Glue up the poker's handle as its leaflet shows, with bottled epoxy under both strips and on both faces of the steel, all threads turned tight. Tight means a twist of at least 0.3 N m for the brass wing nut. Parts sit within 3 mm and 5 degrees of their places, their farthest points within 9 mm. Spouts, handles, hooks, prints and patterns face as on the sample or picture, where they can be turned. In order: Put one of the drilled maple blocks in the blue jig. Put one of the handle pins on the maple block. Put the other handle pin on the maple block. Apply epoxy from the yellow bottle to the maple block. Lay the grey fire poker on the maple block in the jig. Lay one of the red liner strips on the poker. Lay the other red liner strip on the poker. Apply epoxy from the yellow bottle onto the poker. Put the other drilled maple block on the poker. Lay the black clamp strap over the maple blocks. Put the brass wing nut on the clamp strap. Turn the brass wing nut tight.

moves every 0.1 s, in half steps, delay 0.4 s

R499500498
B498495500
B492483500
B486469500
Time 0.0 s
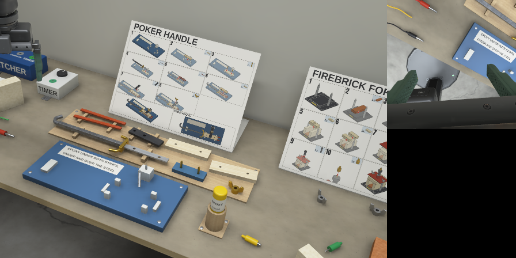C536 R407628465500600500597500522110e375521393

B481458501
B480455501
B482461501
B488474500
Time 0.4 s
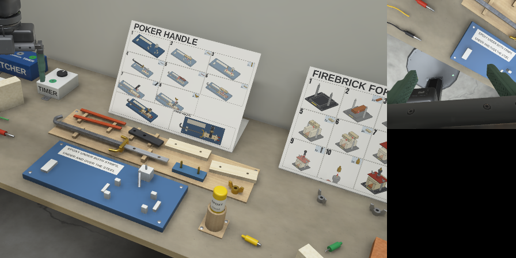C536 R416628463500600500597500522110e382521392

B495489500
hold
hold
hold
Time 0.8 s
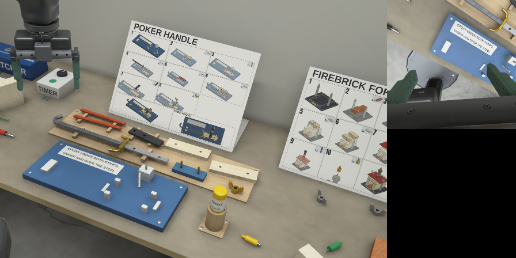C536 R433628460500600500597500523110e399521388

hold
hold
hold
R502500499500502500460
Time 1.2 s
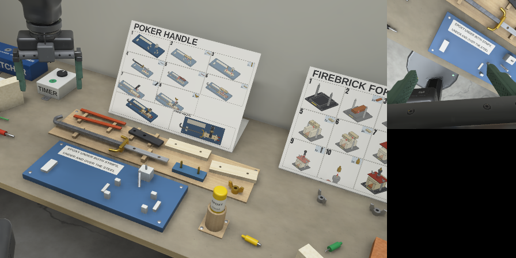C536 R432628460500600500597500523110e399521388

R514508503500512500460
R529518509500522500460
R542526515500530500460
R549528516500536500467
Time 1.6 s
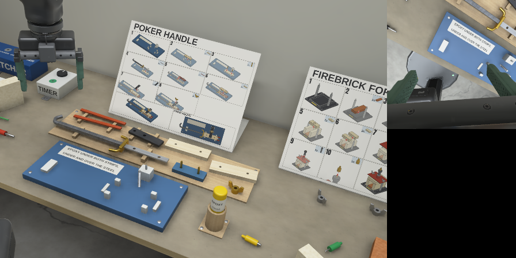C536 R432628460500600500598500522110e399521389

R550530516500538500500
R550530516500538500500
R549530516499538498500
R549530516501538497500
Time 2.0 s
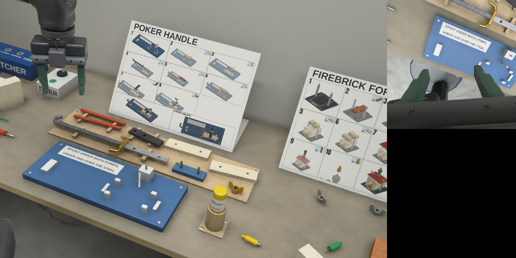C536 R440633463500600500600500502055e403523396

R549530516502538499500
R550530516500538500500
R550530516500540500500
R549530516499538498500
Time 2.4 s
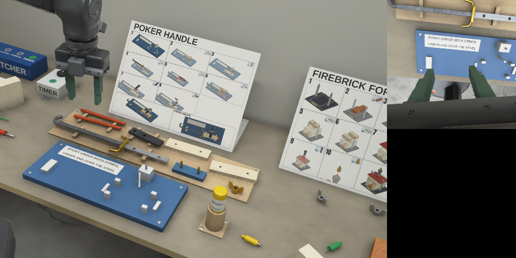C536 R451640466500600500596500474054e409526405

R549528516501538497500
R549528516502538499500
R550528516500538500500
R550530516500538500500
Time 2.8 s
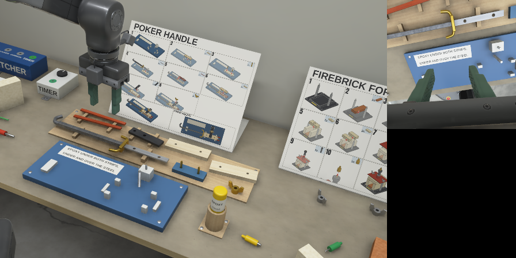C536 R462647470500600499585500447054e416531414

R549530516500538500500
R548530514502538499500
R548530514501538497500
R550528514499538498500
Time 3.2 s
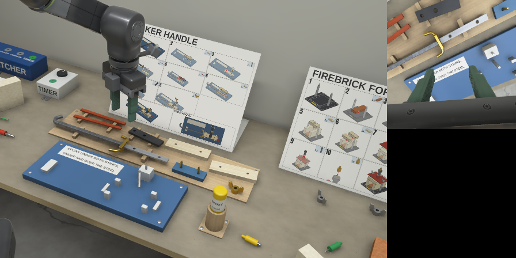C536 R475654474499600500564500423054e424536421

R549528516500538500500
R549530516500538500500
R550530516502538499500
R550528516502538499500
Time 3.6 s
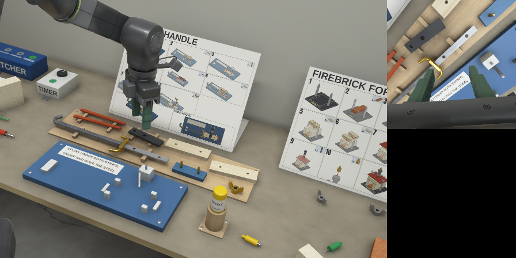C536 R485661477500600499540500408054e432543427

R550528514499538498500
R549528516499538498500
R549530516502538499500
R550530516502538499500
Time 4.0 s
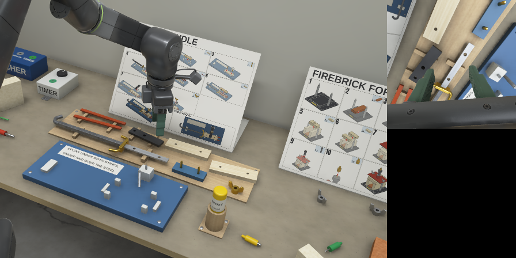C536 R495667481499600500516500401054e440551432

R548532514500538500500
R546534515500536500500
R538532512502528499500
R526526507501518497500
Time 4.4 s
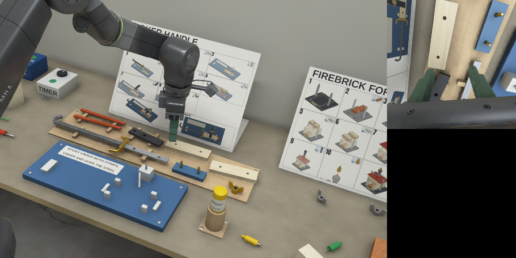C536 R506673484500600500488500401054e448560437

R511514502499510498500
R502504499
hold
hold
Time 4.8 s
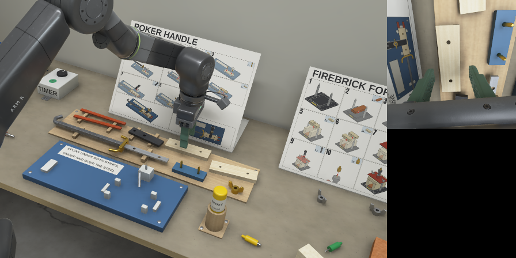C536 R514680487500600500467500406054e454569440

hold
hold
R497496497
hold
R497496497
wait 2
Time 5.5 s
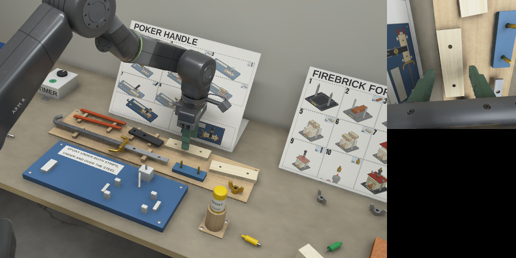C536 R515681487500600499466499406054e454570440

R499514498
R499530496
R499536496
R499528498
R499516498
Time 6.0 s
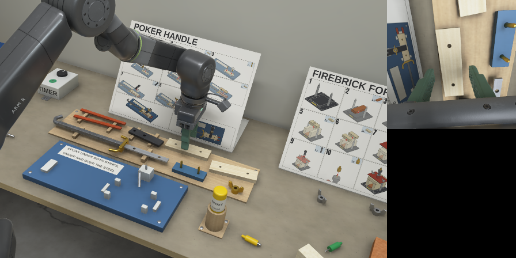C536 R514681487500600500466500406054e454570441

R499504498
hold
hold
R499498498502500499460
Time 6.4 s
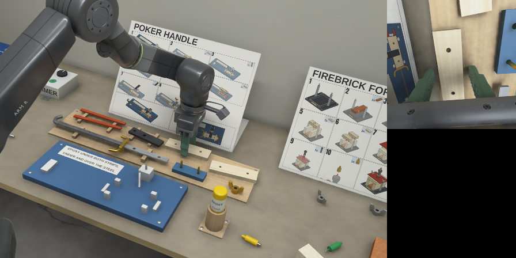C536 R514688487500600499466499406054e455573442

R499498498502500499460
R499498498500500500460
hold
R497498499500500500461
hold
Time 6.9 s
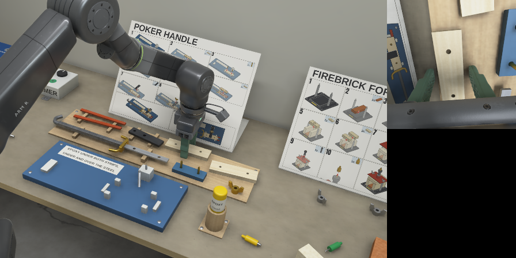C536 R514688487500600500466500406054e455573442

R499488498
R499470498
R498448494
R494428489
R484418474
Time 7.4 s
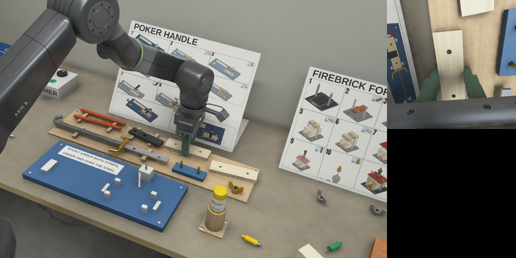C536 R514688487500600500466500406037e455573442

R468420452
R456438431501502502500
R446464416
R440486407
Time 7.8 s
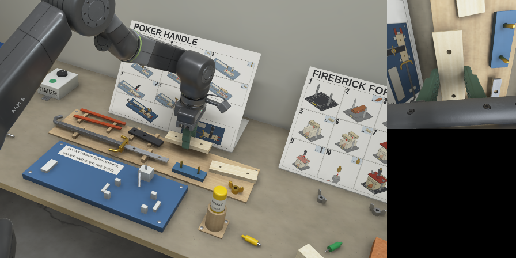C536 R514677486500600500466500406037e452564437

R440494405498502501500
R440496405
R438498406500502500500
R438502408500502500500
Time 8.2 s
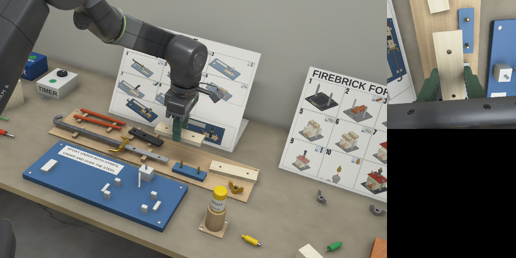C536 R504666471500600501465501406037e444548426

R440510407
R446526417
R457548435498502501500
R472556459
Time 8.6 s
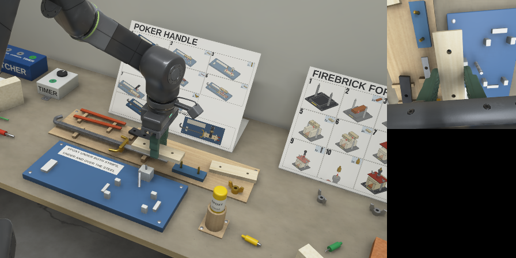C536 R491666451500600501464501407037e437538415

R486548480
R493528494
R497512499
hold
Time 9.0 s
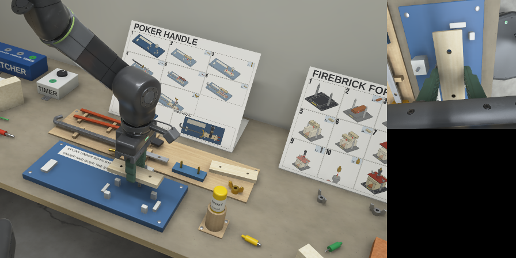C536 R480673435499600500463500407037e437537413

hold
hold
R500508500
R500516500
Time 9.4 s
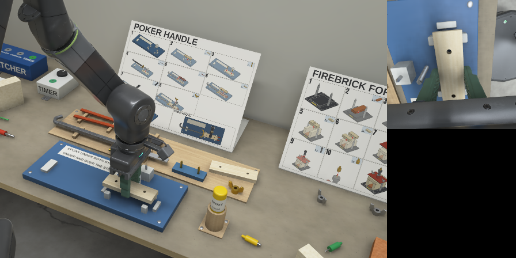C536 R480679434499600500462500407037e439539415

R500522500
R500520500502500499500
R497520499
R497516499
R497510499
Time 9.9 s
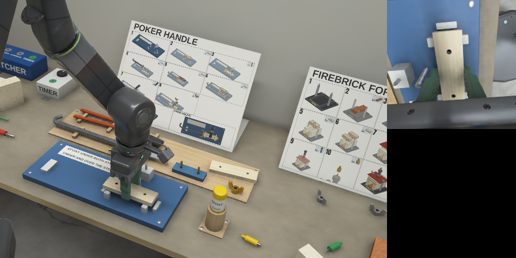C536 R480682434499600500462499407037e441541417

hold
hold
hold
R499500498500500500510
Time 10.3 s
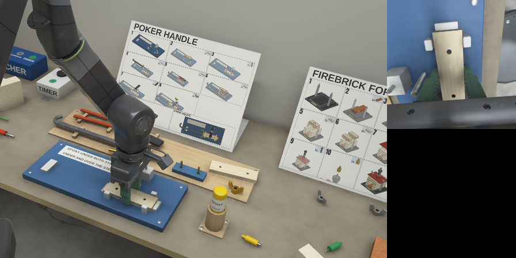C536 R480685434500600500462500407037e442543419

R499500498500500500507
hold
hold
R498498501
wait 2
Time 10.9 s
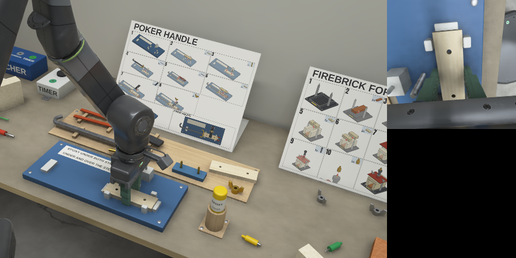C536 R480686434500600500463500407046e443543419

hold
hold
hold
hold
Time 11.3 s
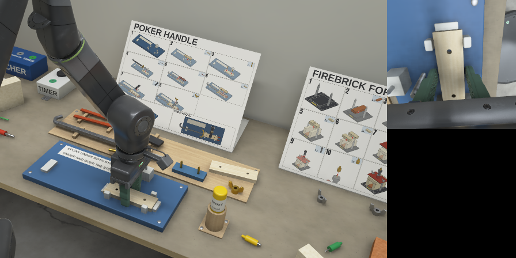C536 R480686434500600500463500407044e442543419

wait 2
R500500500
hold
R497500499
hold
R497496499
R500482500
R500466500
R500446500
R504432505
R518422519
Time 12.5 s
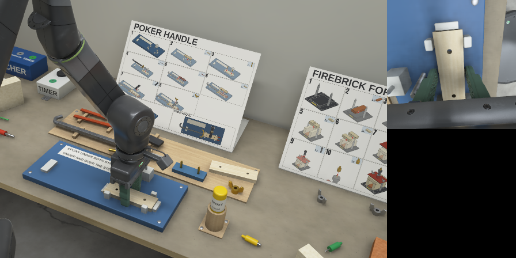C536 R480685434500600500463500407044e442543418

R534422534
R550442554
R561466567
R567486573
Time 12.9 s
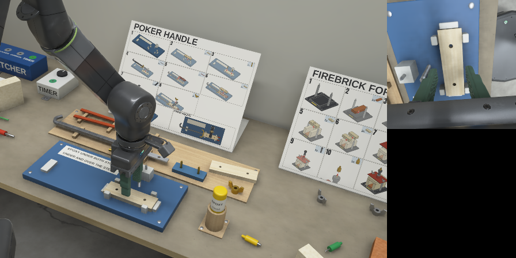C536 R481673435500600500463500407044e435536412

R570498574
R567514573
R563530568
R546548551
